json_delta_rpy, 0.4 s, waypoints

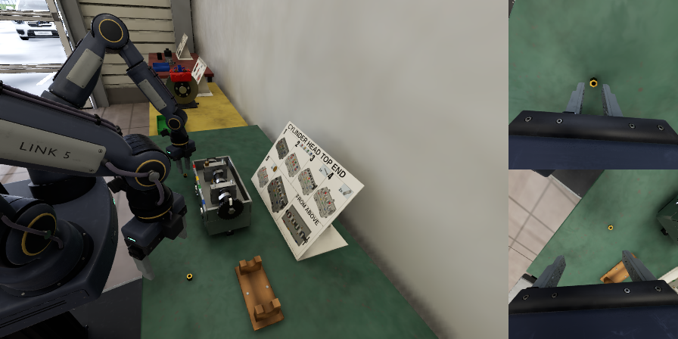R 291 -279 206, 0 0 -100, 76 65 0, 93. L 435 231 44, 0 0 -100, 90 43 0, 27. Base. Camera 297 -611 629, 41 71 -58, 88 -46 5

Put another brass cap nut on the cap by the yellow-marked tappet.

{"right": {"position": {"x": 0.2, "y": 0.1, "z": 0.0}}, "left": {"position": {"x": 1.0, "y": 0.7, "z": -29.0}, "rotation": {"roll": 0.0, "pitch": 0.1, "yaw": 4.0}}}
